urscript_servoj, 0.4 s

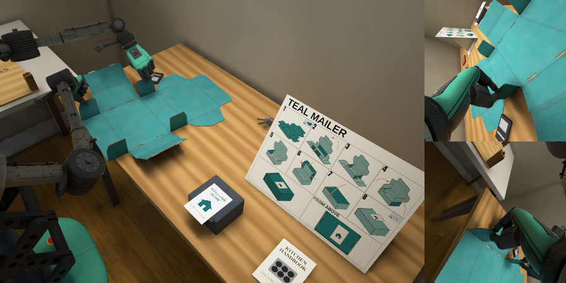R joints 64 8 -73 99 44 -64 -14, 427 186 74, 38 0 -93, 0 100 0, 0, tips 15 40 123, 17 51 125, 7 44 67, -10 40 60, -21 40 55. L joints 80 25 -60 40 99 -73 -90, 674 184 72, 24 -1 -97, 1 100 0, 0, tips 16 -39 123, 17 -50 125, 6 -44 67, -10 -40 60, -21 -40 54. Torso joints 231. Base. Camera 277 -841 848, 40 56 -73, 82 -57 0
servoj([1.1247, 0.1406, -1.2817, 1.7348, 0.7707, -1.1209, -0.2467]) # right
rq_move(255) # right
set_thumb([0.015, 0.040, 0.123]) # right
set_index([0.017, 0.051, 0.125]) # right
set_middle([0.007, 0.044, 0.067]) # right
set_ring([-0.010, 0.040, 0.060]) # right
set_little([-0.021, 0.040, 0.055]) # right
servoj([1.3890, 0.4417, -1.0529, 0.7008, 1.7299, -1.2826, -1.5781]) # left
rq_move(255) # left
set_thumb([0.016, -0.039, 0.123]) # left
set_index([0.017, -0.050, 0.125]) # left
set_middle([0.006, -0.044, 0.067]) # left
set_ring([-0.010, -0.040, 0.060]) # left
set_little([-0.021, -0.040, 0.054]) # left
set_torso([0.231])
set_base([0.000, 0.000, 0.0000])

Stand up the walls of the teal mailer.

servoj([1.1561, 0.1164, -1.2399, 1.6426, 0.8742, -1.1235, -0.3176]) # right
set_thumb([0.021, 0.077, 0.101]) # right
set_index([0.025, 0.012, 0.097]) # right
set_middle([0.007, 0.044, 0.064]) # right
set_ring([-0.010, 0.040, 0.058]) # right
set_little([-0.021, 0.041, 0.052]) # right
servoj([1.3403, 0.5519, -1.0462, 0.9201, 1.7222, -1.2679, -1.4733]) # left
set_thumb([0.021, -0.077, 0.100]) # left
set_index([0.026, -0.011, 0.097]) # left
set_middle([0.006, -0.044, 0.064]) # left
set_ring([-0.010, -0.042, 0.056]) # left
set_little([-0.022, -0.042, 0.051]) # left
set_base([0.000, 0.000, -0.0001])
